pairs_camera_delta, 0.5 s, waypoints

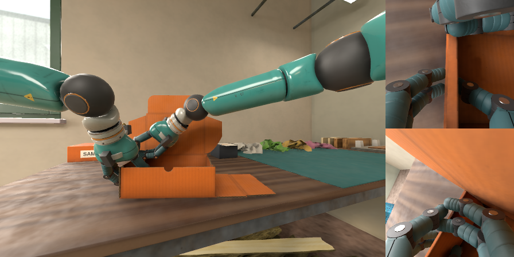R -169 83 410, -77 60 24, 61 56 56, 0, tips 0 -11 146, 12 1 143, -12 -11 132. L -167 138 352, 4 83 56, 100 -4 0, 5, tips 0 10 142, 12 -12 145, -12 -12 145. Base. Head 0 0. Camera 163, 0 -100 0

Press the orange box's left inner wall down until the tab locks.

R: position x=+1 y=+31 z=-6 rotation rx=-1.1 ry=-0.4 rz=-1.9 grip=+1 thumb thumb_x=+0 thumb_y=+2 thumb_z=+0 index index_x=+0 index_y=+6 index_z=+3 middle middle_x=+0 middle_y=+24 middle_z=+14 | L: position x=-2 y=+16 z=+0 rotation rx=-0.8 ry=+0.1 rz=-0.1 grip=-5 thumb thumb_x=+0 thumb_y=-9 thumb_z=-3 index index_x=+0 index_y=+11 index_z=-4 middle middle_x=+0 middle_y=+11 middle_z=-4 | base forward=+0 left=+0 turn_left=+0.0
